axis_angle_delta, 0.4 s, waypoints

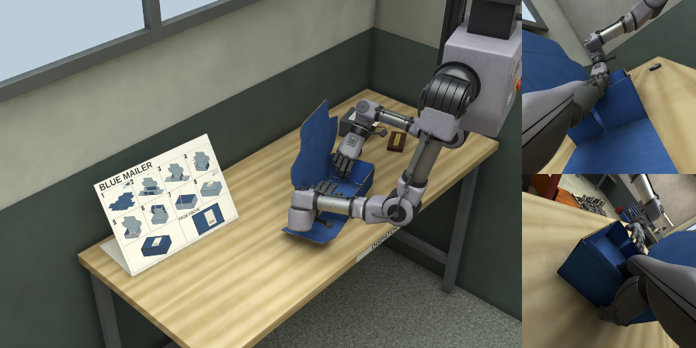R 416 -118 32, 17 7 -98, -5 100 7, 37, tips 15 25 125, 23 78 125, 5 76 125, -13 72 122, -33 69 109. L 387 122 23, -6 -52 -85, -16 84 -51, 29, tips 56 -104 74, 30 -143 97, 5 -153 102, -20 -145 98, -45 -123 84. Base. Camera -286 1792 1451, 39 -71 -58, -88 -48 -1

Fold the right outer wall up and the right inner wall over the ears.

right position: -0.1 -0.1 0.0; rotation: -0.11 0.51 -0.85 0.5; gripper: 2.9; thumb: 0.0 0.8 0.0; index: 0.0 0.0 0.0; middle: 0.0 -0.2 0.0; ring: 0.0 0.1 -0.1; little: 0.1 -0.4 0.0
left position: -0.2 -0.1 -0.3; rotation: 0.13 0.99 0.02 0.8; gripper: 3.0; thumb: 0.0 0.0 0.0; index: 0.0 0.0 0.0; ring: 0.0 0.0 0.0; little: 0.0 0.0 0.1
base: 0.0 0.0 0.0
